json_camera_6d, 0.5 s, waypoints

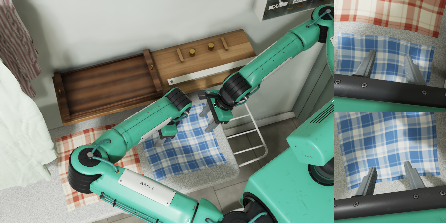R 135 37 1530, -41 54 73, -26 -84 48, 53. L -40 84 1507, -34 54 77, -26 -84 47, 55. Base. Camera 2311, 0 -49 -87
{"right": {"position": [0.135, 0.037, 1.530], "rotation": [-0.875, 0.000, -0.483, -0.263, -0.839, 0.476], "gripper": 0.053}, "left": {"position": [-0.040, 0.084, 1.507], "rotation": [-0.904, 0.041, -0.425, -0.260, -0.842, 0.473], "gripper": 0.055}, "base": [0.000, 0.000, 0.000]}

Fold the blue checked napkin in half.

{"right": {"position": [0.134, 0.075, 1.584], "rotation": [-0.875, 0.001, -0.483, -0.263, -0.839, 0.476], "gripper": 0.053}, "left": {"position": [-0.043, 0.120, 1.562], "rotation": [-0.905, 0.047, -0.423, -0.266, -0.837, 0.477], "gripper": 0.055}, "base": [0.000, 0.000, 0.000]}
